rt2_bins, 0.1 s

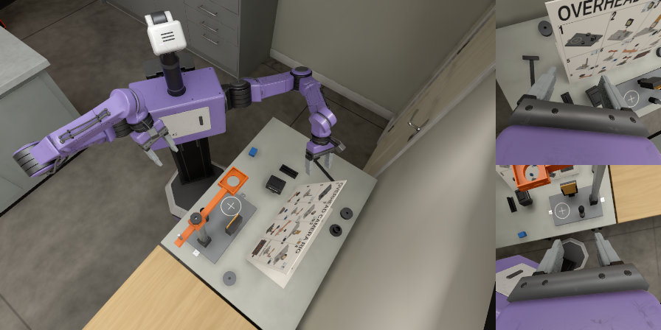R 308 -96 384, 39 25 -89, 53 -85 0, 60. L 460 444 247, 47 -3 -88, 9 -99 8, 80. Base. Camera 812 -30 1166, -43 20 -88, 34 94 5

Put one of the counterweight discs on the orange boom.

0 128 128 128 128 128 128 91 126 143 118 128 131 128 39 128 128 128
